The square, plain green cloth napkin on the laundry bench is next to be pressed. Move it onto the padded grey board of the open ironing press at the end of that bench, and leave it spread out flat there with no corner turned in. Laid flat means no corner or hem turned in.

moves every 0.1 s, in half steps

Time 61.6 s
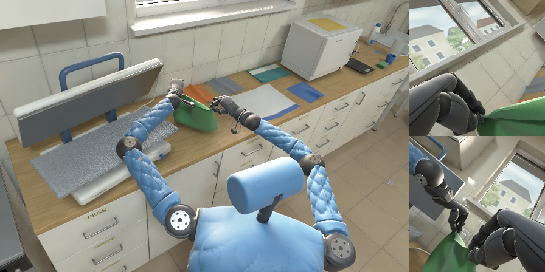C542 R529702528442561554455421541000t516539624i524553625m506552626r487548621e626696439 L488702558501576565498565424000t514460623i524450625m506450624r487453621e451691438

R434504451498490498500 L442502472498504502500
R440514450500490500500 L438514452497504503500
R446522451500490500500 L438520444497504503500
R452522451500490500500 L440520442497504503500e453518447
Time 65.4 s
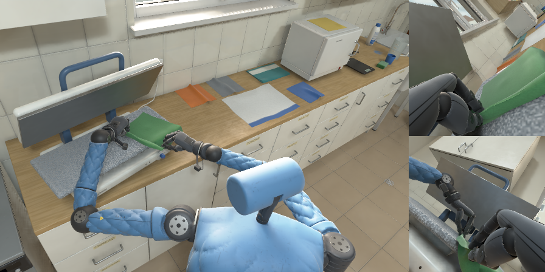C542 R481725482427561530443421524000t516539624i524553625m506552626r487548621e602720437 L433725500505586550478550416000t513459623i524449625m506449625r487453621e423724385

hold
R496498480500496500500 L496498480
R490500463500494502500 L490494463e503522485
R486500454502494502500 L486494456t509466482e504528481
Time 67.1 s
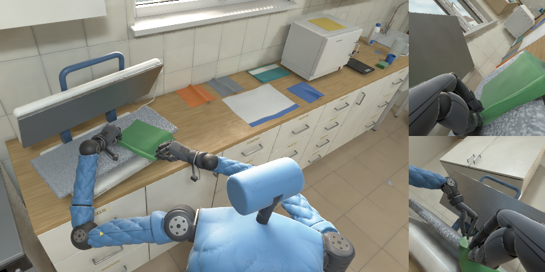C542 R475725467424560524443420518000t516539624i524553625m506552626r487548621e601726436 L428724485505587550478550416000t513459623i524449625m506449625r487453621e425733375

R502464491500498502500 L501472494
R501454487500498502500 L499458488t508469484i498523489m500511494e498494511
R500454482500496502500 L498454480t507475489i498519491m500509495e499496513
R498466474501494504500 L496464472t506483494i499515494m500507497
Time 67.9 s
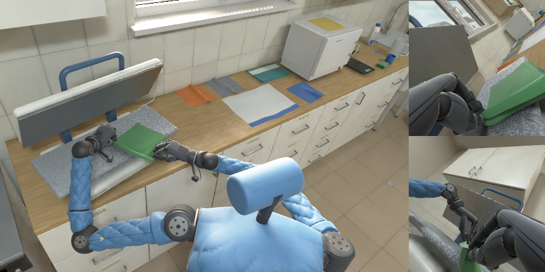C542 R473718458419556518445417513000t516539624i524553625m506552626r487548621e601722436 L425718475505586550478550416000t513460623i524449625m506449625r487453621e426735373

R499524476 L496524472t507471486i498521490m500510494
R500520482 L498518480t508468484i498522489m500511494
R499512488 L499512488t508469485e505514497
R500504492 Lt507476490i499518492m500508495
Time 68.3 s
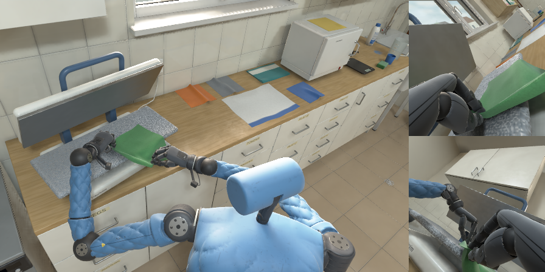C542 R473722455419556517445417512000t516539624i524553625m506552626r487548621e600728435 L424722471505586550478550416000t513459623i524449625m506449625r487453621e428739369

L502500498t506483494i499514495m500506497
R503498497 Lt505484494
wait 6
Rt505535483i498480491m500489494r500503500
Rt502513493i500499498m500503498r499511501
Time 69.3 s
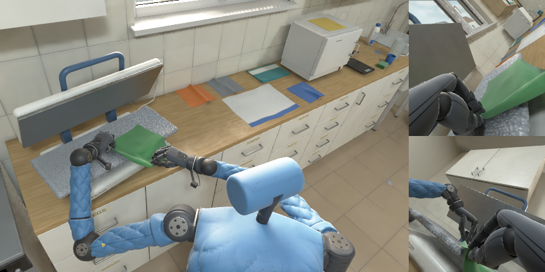C542 R473723455419556517445417512000t516539624i524553626m506552626r487548621e600728435 L424722471505586550478550416000t513461623i524450625m506449626r487453621e428740369

Rt501486500i502517500m500522501r498522502
Rt500476500i502523499m500525499r498522500
Rt500471501i502523499m500521499 L503496497
Rt500484499i501513499m500509498r499508498
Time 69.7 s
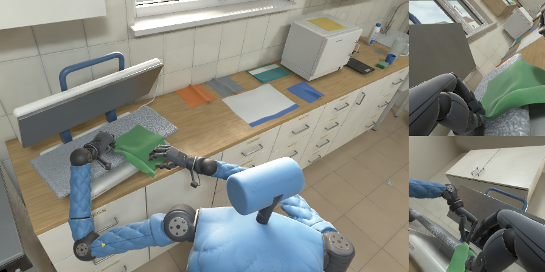C542 R473723455419556517445417512038t517520624i526574625m506575625r485571622e600728435 L425722471505586550478550416000t513461623i524450625m506449626r487453621e428740369

Rt500495500i500504500r499507499
Rt500501500 L502496498
hold
hold
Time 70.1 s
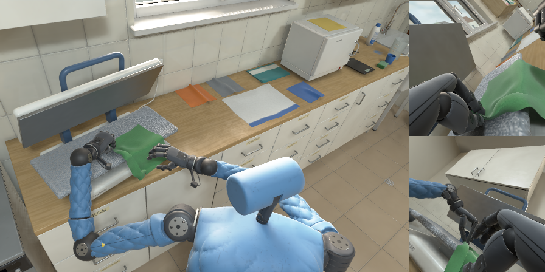C542 R473723455419556517445417512046t517516624i526578625m506578624r485578621e600728435 L425722471505586550478550416000t513461623i524450625m506449626r487453621e428740369

R505496497 L500496498
R511498495 L498496498
R523496493 L489498505501502504500
R541494489 L474498512502504510500
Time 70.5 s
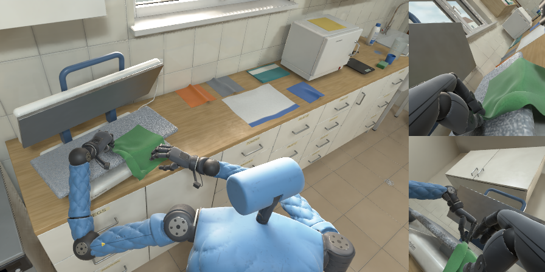C542 R476722454419556517445417512045t517516624i526578625m506578624r485578621e603729436 L422723472503586550476550417000t512461623i524450625m506448626r487453621e427739370

R556490485500502500500 L461498517503506514500e491476506
R569486487500502498500 L452500515504506518500t507480493i499513495m500508496
R574478490498504490500 L447500512506508519500t507477490i499515493m500509495
R571468498494510483500 L446500506506508517500t508473488i499517492m500510494
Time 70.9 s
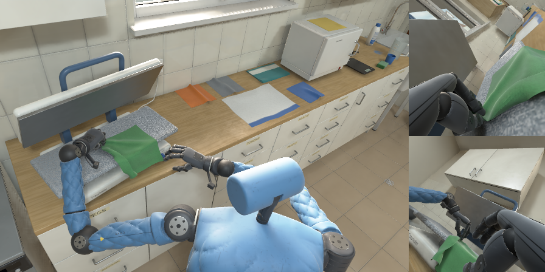C542 R491719452422560519442420515045t517516624i526578625m506578624r485578621e616730439 L411723476496584553465549420000t512461623i524451625m506448626r487453621e426735372

R568460503493512479500e562392519 L447500500504508518500t508470486i498519491m500511494
R567458506492512475500e564356510 L445500494504508520500t509468484i498521489m500512493
R565458508492514475500e554352494 L446500489504506518500t509469485i498520490m500512494
R563458506493514477500 L447500481503506516500t509468484i498520490
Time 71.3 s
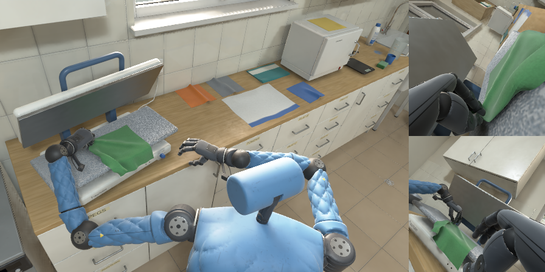C542 R506711454436574523431432526045t517516624i526578625m506578624r485578621e630703441 L398724475488582556454545424000t512460623i524451624m506448626r487453621e425733375

R559462505493512479500 L448500477503504514500t509469485
R550468505494510481500 L451500474502502508500t508475489i499517492m500510495
R535476502495508487500 L459498474501502504500t507481493i499513494m500508496
R516488500 L468498476t507483494i499511495m500507496
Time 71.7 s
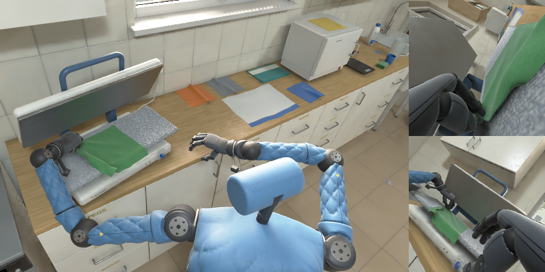C542 R516706456447581523426442534045t517516624i526578625m506578624r485578621e637685435 L388724470485580558449544426000t512460623i524451625m506448626r487453621e425731376

L478498484
hold
hold
hold
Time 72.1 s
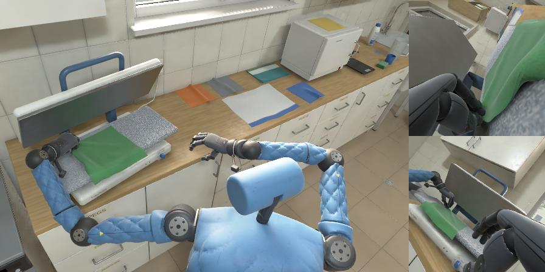C542 R516706456447582523426442534045t517516624i526578625m506578624r485578621e638684435 L386724469485580558450544426000t512460623i524450625m506447626r487453621e424730377

hold
hold
hold
hold
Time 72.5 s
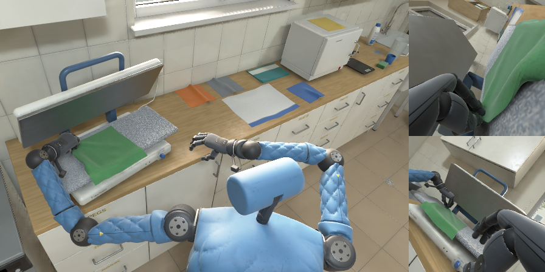C542 R516706456447582523426442534045t517516624i526578625m506578624r485578621e637684435 L386724469485580558450544426000t512460623i524450625m506447626r487453621e424730377

hold
hold
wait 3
L499492494t507484494
L498488490t506493498i500502499m500499499r499492501
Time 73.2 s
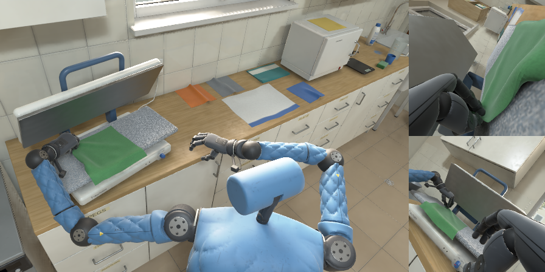C542 R516706456447582523426442534045t517516624i526578625m506578624r485578621e637684435 L385724468485580558450544426000t512460623i524450625m506447626r487453621e424730377

L495484487t505513501i502482502m500488500r498479502
L494482483t505529501i503472501m500470499r497465500
L493480479t503533501i503471500m500472500
L497478476498498500500t501522500i502481499m500482499r498484498
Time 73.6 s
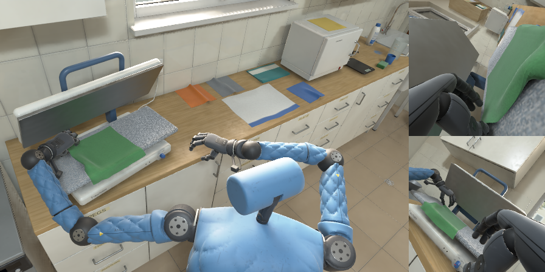C542 R516706456447582523426442534045t517516624i526578625m506578624r485578621e637684435 L384721465485580558450544426042t517483624i526426626m506423625r485422622e424729377

L511472475486496503500i501489498m500492499r499493499
L526468478474496504500i501495499e496478511
R503498497 L540470487470494503500
L548478495468492503500
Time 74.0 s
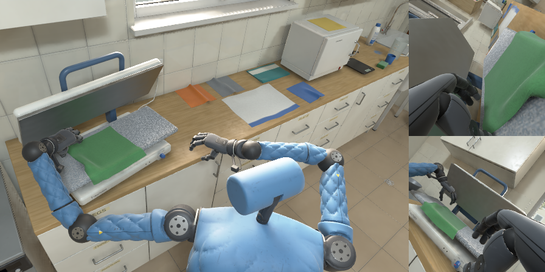C542 R516706456447582523426442534045t517516624i526578625m506578624r485578621e638684435 L388716461482588544452531418060t517492624i527416624m506415624r484415621e423726378

L556486502468492503500
L557490506470494503500
L552492505472494502500
L544492505478496503500
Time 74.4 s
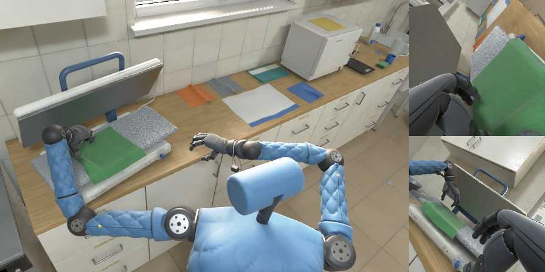C542 R516706456447582523426442534045t517516624i526578625m506578624r485578621e638684435 L400714461478595521456509411061t517492624i527416624m506415624r484415621e423720381

L525492501488498501500
L508496498
hold
hold
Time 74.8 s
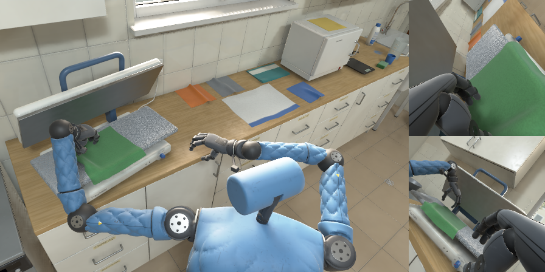C542 R516706456447582523426442534045t517516624i526578625m506578624r485578621e638684435 L403714461477596515457504410061t517492624i527416624m506415624r484415621e423719383

L499502504508506507500
L496506509513514513500
L492510512516516517500
L492512512516516517500
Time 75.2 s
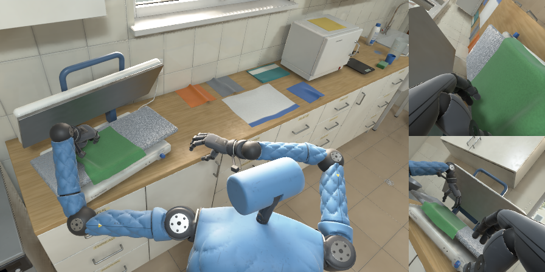C542 R516706456447582523426442534045t517516624i526578625m506578624r485578621e638684435 L401716464471592525450507414061t517492624i527416624m506415624r484415621e423721380

L492516510516518517500
L490518508516516517500e504526489
L489526498510510510500e504526489
L490532490e504520483
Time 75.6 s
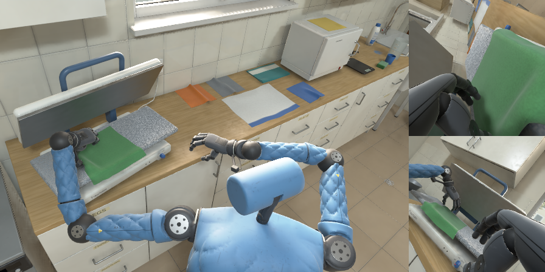C542 R516706456447582523426442534045t517516624i526578625m506578624r485578621e638684435 L398721466464586537440509421061t517492624i527416624m506415624r484415621e423726376

L493528489
L498518490
L501508496
hold
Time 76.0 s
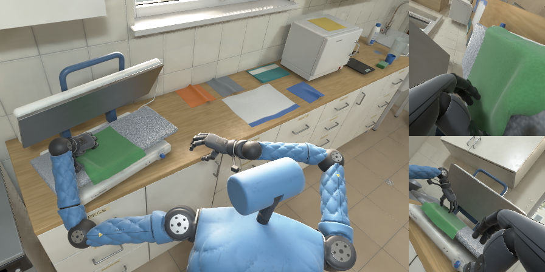C542 R516706456447582523426442534045t517516624i526578625m506578624r485578621e638684435 L398725465464585538439510421060t515492623i527416624m506415624r484415621e424728374

Lt502500500
Lt503499500
L500502498t503502500i500497500m500498500r500497500
L503482495499496496500t504508500i501492500m500492500r499492500
L509462494499492494500t504516500i501487500m500487500r499487500
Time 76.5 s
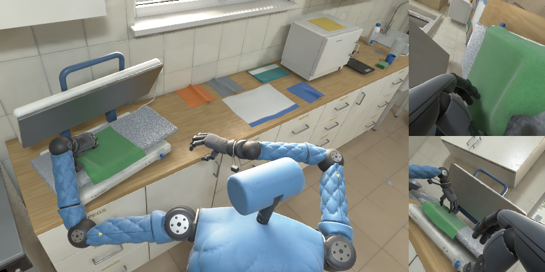C542 R516706456447582523426442534045t517516624i526578625m506578624r485578621e637684435 L398724465464586537440509420065t517494623i527412625m506412624r484412621e424727374

L518462500500482490500t501518499i501484500m500483500r499484500
L526478505497472486500t499514498i501487499m500485500r499486500
L524490505497468484500i501492499
L524492505497468484500
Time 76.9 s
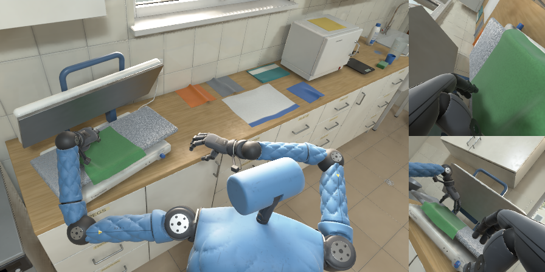C542 R516706456447582523426442534045t517516624i526578625m506578624r485578621e638684435 L402719466467590528457512410096t518512622i529396624m506394625r482394621e423725375

L524492507495470485500
L524492507495470485500
L524492507495468485500
L524492505497468484500e499492521
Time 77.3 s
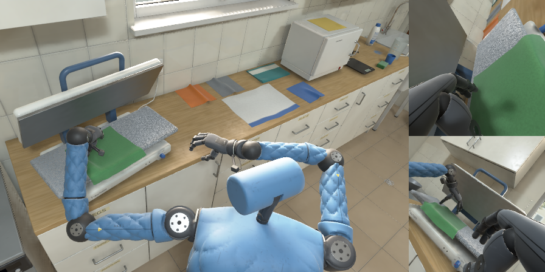C542 R516706456447582523426442534045t517516624i526578625m506578624r485578621e638684435 L407719467472595517482512402096t517513622i529394623m506393625r482394621e423722377

L522492505497470484500
L522492505497470484500
L524492505494468483500
L524492505494468483500
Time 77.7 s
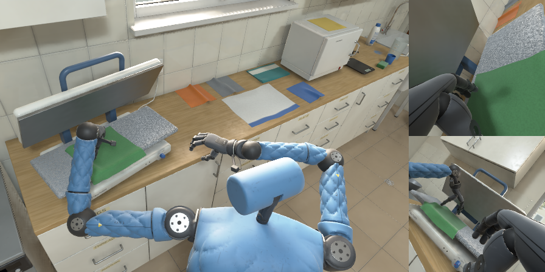C542 R516706456447582523426442534045t517516624i526578625m506578624r485578621e637684435 L412718469482598508507509401096t517513622i529394623m506393625r482394621e423720381

L517500504495470485500
L511512502495472487500
L506522501497474486500
L504528499497478488500
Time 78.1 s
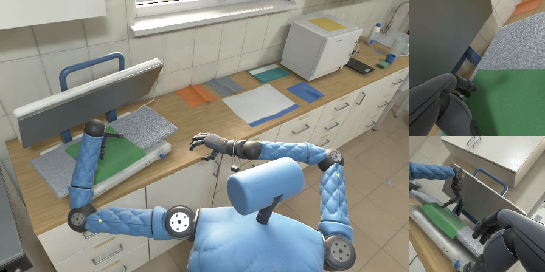C542 R516706456447582523426442534045t517516624i526578625m506578624r485578621e637684435 L415721469492600501530504405096t517513622i529394623m506393625r482394621e423718383

L501530496499488494500
L501528496500496498500
L502514498
L502504498
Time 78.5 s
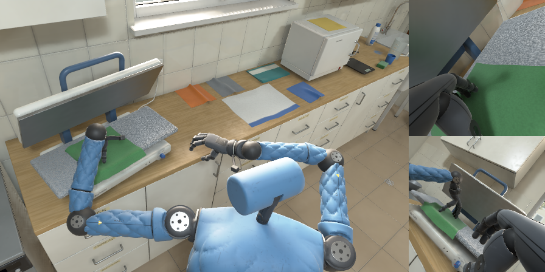C542 R516706456447582523426442534045t517516624i526578625m506578624r485578621e637684435 L415726469495600500535502406096t517513622i529394623m506392624r482394621e423720380

Lt500499500
hold
hold
Lm500501501
hold
Lt500498501
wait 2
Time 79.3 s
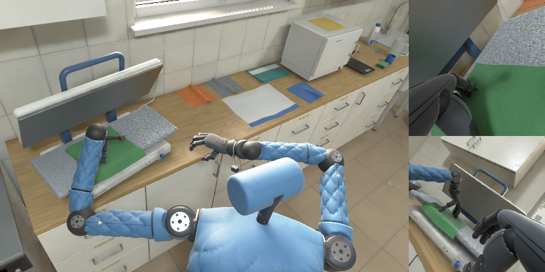C542 R516706456447582523426442534045t517516624i526578625m506578624r485578621e637684435 L415726469494600501535503406096t517514622i529394623m506393625r482394621e423720380

Lt500497500
Lm500501500
hold
Lt501497501
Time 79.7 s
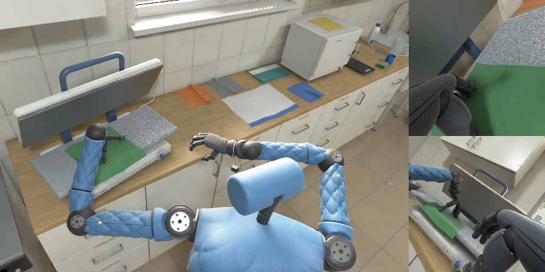C542 R516706456447582523426442534045t517516624i526578625m506578624r485578621e637684435 L415726469495600501535502406096t517512621i529394623m506393624r482394621e423720380

Lt501496501
Lt501495502
Lt501494502
Lt501495501m500502501
Lt501496500
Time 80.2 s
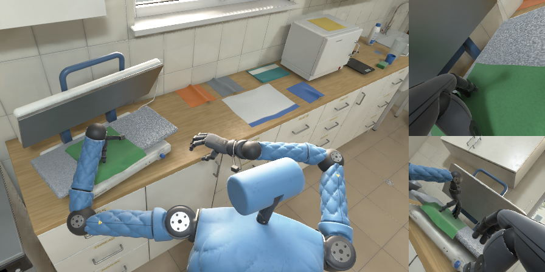C542 R516706456447582523426442534045t517516624i526578625m506578624r485578621e637684435 L415726469495600500535502406096t517511622i529394623m506392624r482394621e423719381

Lt501497500
hold
Lt501498501
hold
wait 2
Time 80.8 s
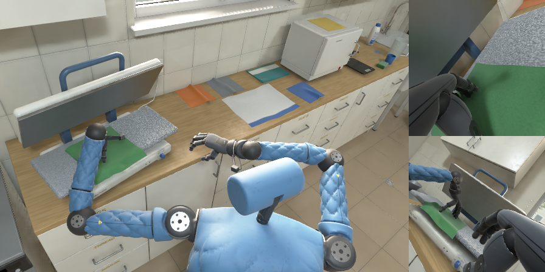C542 R516706456447582523426442534045t517516624i526578625m506578624r485578621e637684435 L415726469495600500535502406096t517509622i529394623m506393625r482394621e423719381

Lt501499500
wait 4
Lt501498501
hold
hold
Lt501499500
hold
hold
L497506497
L479506488500504500500
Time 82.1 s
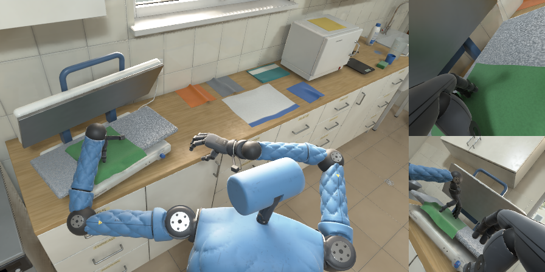C542 R516706456447582523426442534045t517516624i526578625m506578624r485578621e637684435 L415726469495600500535502406096t518509622i529394623m506393625r482394621e423719381

L458506479498506500500t501498501e502512491
L445508473498508500500
L442508472500508500500
L446508467500506500500t499497501
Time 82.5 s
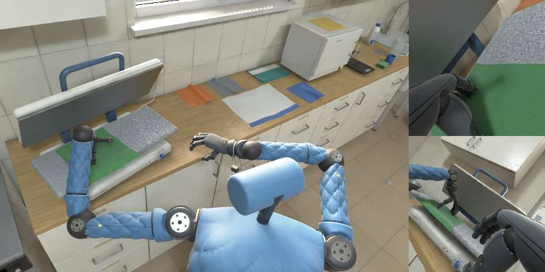C542 R516706456447582523426442534045t517516624i526578625m506578624r485578621e637684435 L405726465495600501530502405096t519510622i529394623m506393625r482394621e423721378

L447508465498504500500
L448508460t498498500
L451508456500502500500t497499500
L452508451t497499500m500503501e503518487
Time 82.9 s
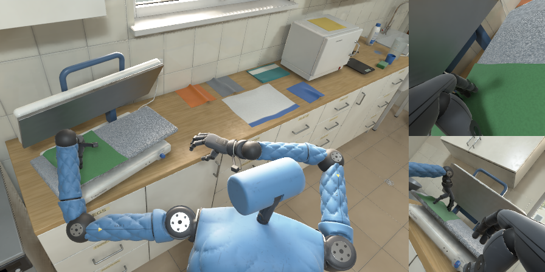C542 R516706456447582523426442534045t517516624i526578625m506578624r485578621e637684435 L394726458495600501528502404096t518509622i529394623m506392624r482394621e423722375

L452508451t498499500e503516487
L455508453t499498501
L455508453t499498500
L457508452
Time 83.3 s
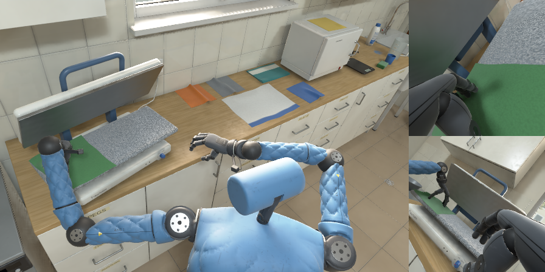C542 R516706456447582523426442534045t517516624i526578625m506578624r485578621e637684435 L384726449495600501528502404096t517509622i529394623m506392625r482394621e423724373

L457508452
L462508459m500503500
L470508468
L483508479m500503500
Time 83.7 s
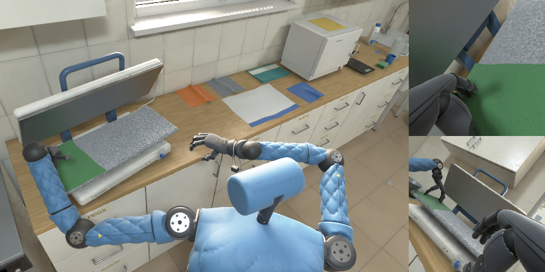C542 R516706456447582523426442534045t517516624i526578625m506578624r485578621e637684435 L376726441495600501528502404096t517508622i529394623m506393624r482394621e424724372

Lm500503501
hold
Lt500499500
hold
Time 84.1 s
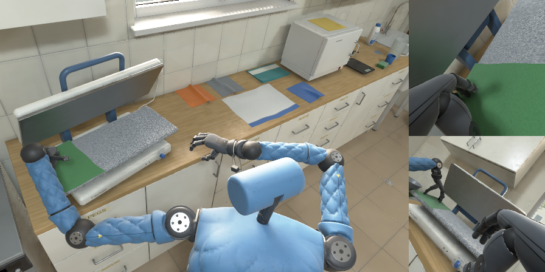C542 R516706456447582523426442534045t517516624i526578625m506578624r485578621e637684435 L376726440495600501528502404096t517508622i529394623m506393624r482394621e424724372

hold
hold
hold
hold
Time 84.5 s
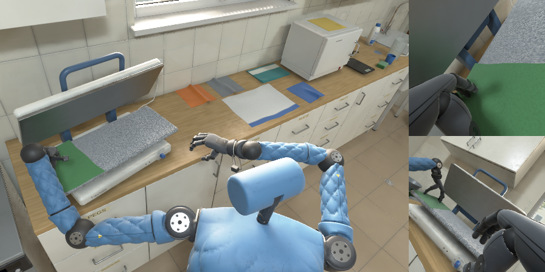C542 R516706456447582523426442534045t517516624i526578625m506578624r485578621e637684435 L376726440495600501528502404096t517508622i529394623m506393624r482394621e424724372

Lt501500500m500502501
hold
hold
hold
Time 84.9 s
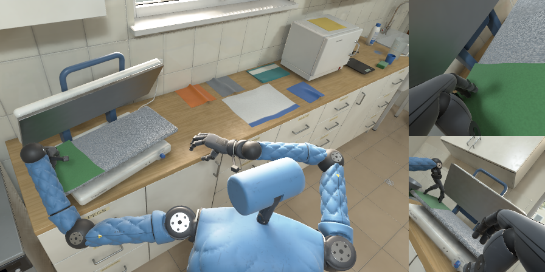C542 R516706456447582523426442534045t517516624i526578625m506578624r485578621e637684435 L376726440495600501528502404096t517508622i529394623m506393625r482394621e424724372

L499508494
hold
hold
hold
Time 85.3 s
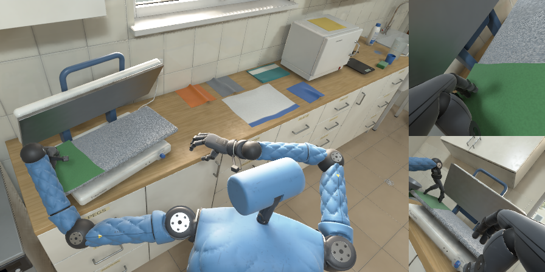C542 R516706456447582523426442534045t517516624i526578625m506578624r485578621e637684435 L376726440495600501527502404096t517508622i529394623m506393625r482394621e424724372

hold
hold
hold
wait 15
L515506511
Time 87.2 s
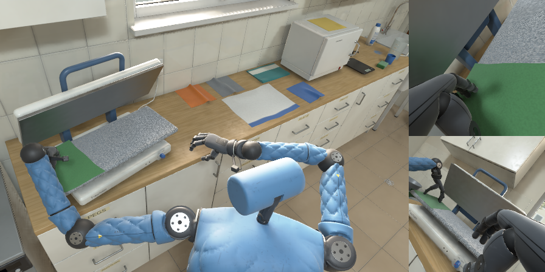C542 R516706456447582523426442534045t517516624i526578625m506578624r485578621e637684435 L376726441495600501528502404096t517508622i529394623m506393625r482394621e424724372

L533506529
L544506541
L546506543e501506512
L548506542m500501501
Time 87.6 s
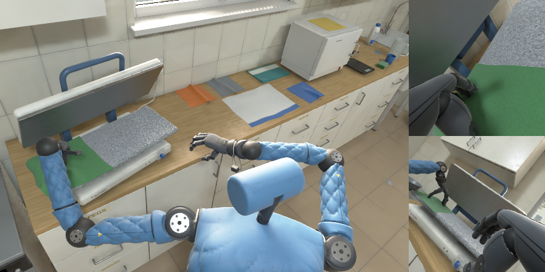C542 R516706456447582523426442534045t517516624i526578625m506578624r485578621e637684435 L385726450494600501528502404096t517509621i529394623m506394625r482394621e423724373

L546506543t502499501
L546506543
L546506543
L546506543
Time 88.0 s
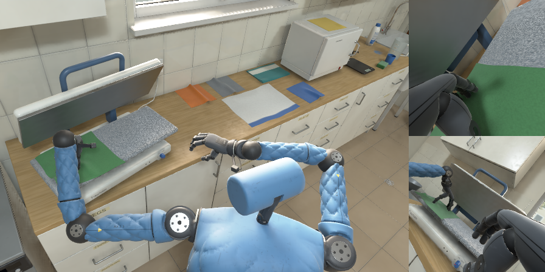C542 R516706456447582523426442534045t517516624i526578625m506578624r485578621e637684435 L395726459494600501528503404096t517510622i529394623m506393625r482394621e423723376

L548506542
L548506542
L546506543
L546506543m500501500
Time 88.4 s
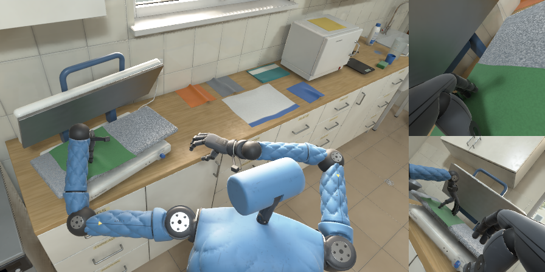C542 R516706456447582523426442534045t517516624i526578625m506578624r485578621e637684435 L404726469494600501528502404096t517510622i529394623m506393625r482394621e423720380

L544506541
L538506533
L528506524
L517506513
